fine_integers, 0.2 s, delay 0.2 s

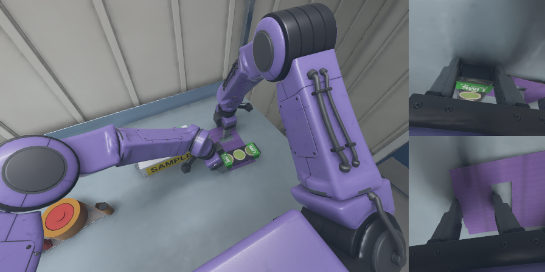R 531 -336 21, 11 -1 -99, -99 9 -11, 51. L 396 -243 21, -3 -44 -90, 100 -8 1, 57. Base. Camera 118 -34 605, 56 -29 -78, -46 -89 0
53116,-33600,2113,-20724,22607,-1258,5138,39594,-24317,2095,20516,18844,-4745,5696,0,0,0

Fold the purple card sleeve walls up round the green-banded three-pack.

51827,-33563,5348,-18828,20582,-4883,4953,39580,-24070,1981,20548,18875,-4700,4000,8,0,3
